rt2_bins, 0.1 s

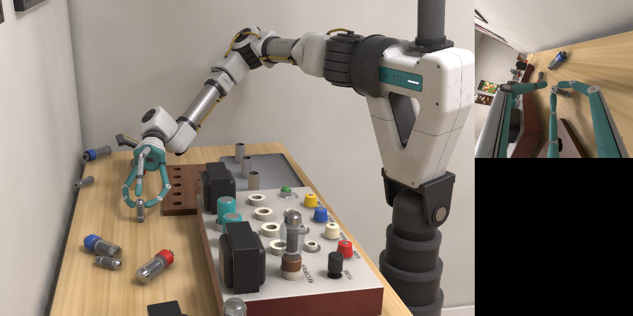R 545 -302 52, 49 81 -32, -17 -28 -95, 24, tips 0 -23 199, 15 7 201, -15 7 201. Base. Camera 920 809 570, -46 -82 -34, -87 49 -1

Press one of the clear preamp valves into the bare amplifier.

0 128 128 128 128 128 128 222 128 128 128 130 128 129 126 128 129 128 128 128
